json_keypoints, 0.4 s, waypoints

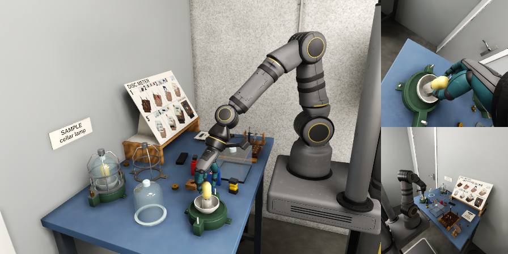R 335 285 107, -1 -1 -100, 46 89 -1, 23, tips 13 15 105, 13 63 105, 6 37 62. Base. Camera 89 897 532, 40 -85 -33, -91 -40 -6
{"arm": {"points": [336.1, 285.9, 226.8, 325.2, 266.0, 107.0, 344.6, 304.0, 106.5], "thumb": [13.3, 14.9, 104.6], "index": [13.0, 63.4, 105.2], "middle": [5.6, 36.8, 62.0]}, "base": [0.0, 0.0, 0.000]}

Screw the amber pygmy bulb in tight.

{"arm": {"points": [335.9, 286.8, 227.8, 342.9, 267.3, 107.7, 327.2, 307.2, 108.0], "thumb": [13.5, 15.4, 104.6], "index": [12.9, 63.9, 105.1], "middle": [5.6, 36.8, 62.1]}, "base": [0.0, -0.1, 0.000]}
